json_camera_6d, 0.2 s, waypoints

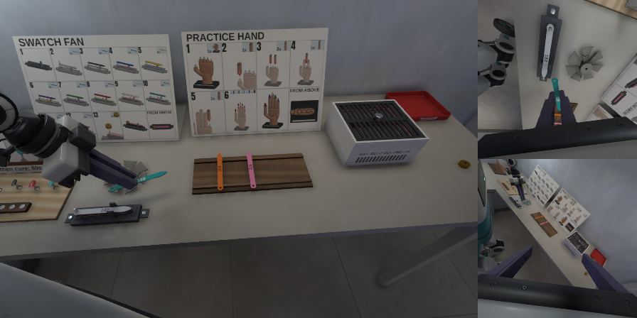R 414 36 94, -37 -9 92, 69 -69 21, 128. L -248 47 528, 40 46 79, -41 -69 60, 12. Base. Head 17 49. Camera 517, 0 -66 -75
{"right": {"position": [0.414, 0.036, 0.094], "rotation": [-0.615, -0.721, -0.318, 0.694, -0.687, 0.215], "gripper": 0.128}, "left": {"position": [-0.248, 0.047, 0.528], "rotation": [-0.819, 0.566, 0.090, -0.409, -0.687, 0.601], "gripper": 0.012}, "base": [0.000, 0.000, 0.000], "head": [0.299, 0.849]}

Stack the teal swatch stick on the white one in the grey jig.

{"right": {"position": [0.414, 0.036, 0.094], "rotation": [-0.616, -0.722, -0.316, 0.695, -0.687, 0.214], "gripper": 0.128}, "left": {"position": [-0.299, 0.070, 0.516], "rotation": [-0.876, 0.440, 0.198, -0.219, -0.729, 0.649], "gripper": 0.009}, "base": [0.000, 0.000, 0.000], "head": [0.299, 0.848]}
